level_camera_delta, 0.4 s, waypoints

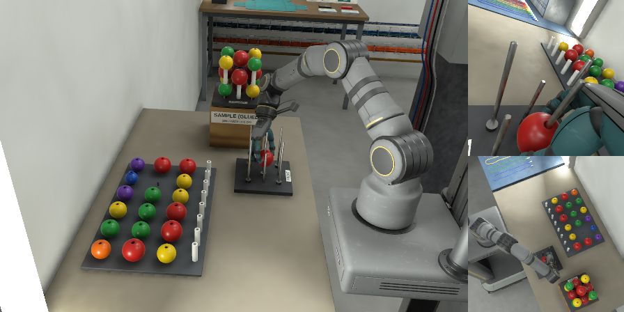R 122 667 1079, 25 94 -23, -68 0 -74, 48, tips 13 9 104, 17 69 105, 3 70 105. Base. Camera 747, 2 53 85, 100 -4 0

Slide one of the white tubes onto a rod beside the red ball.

R498407499500500501508t500496500i500503500m500504500 B500500500
